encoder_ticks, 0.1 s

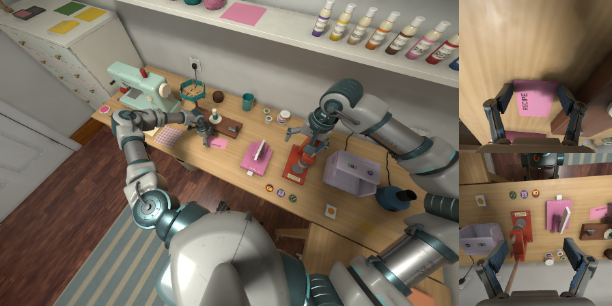R joints 121 28 -92 100 -64 97 -107, 446 -75 1132, 0 0 -100, 0 100 0, 96. L joints 97 62 -124 93 -79 51 125, 486 372 768, 4 -20 -98, 98 20 0, 81. Torso joints 328. Camera 92 30 1613, 39 20 -90, 45 -89 0
3428,2367,1002,3185,1316,3147,831,96,3148,2757,637,3104,1152,2626,3472,81,328

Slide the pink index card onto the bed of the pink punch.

3427,2363,1001,3179,1316,3148,829,96,3139,2755,637,3099,1152,2614,3468,72,328
